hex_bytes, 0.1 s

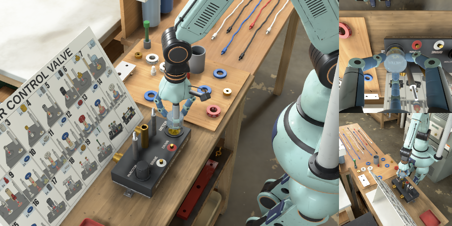R 22 954 943, 0 100 0, -84 0 -54, 44, tips 0 -31 146, 27 15 146, -24 14 146. Base. Camera 1067, 1 71 71, 100 -1 0

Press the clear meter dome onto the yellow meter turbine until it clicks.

800800800800800800CC3800800800800800800800800800800800800
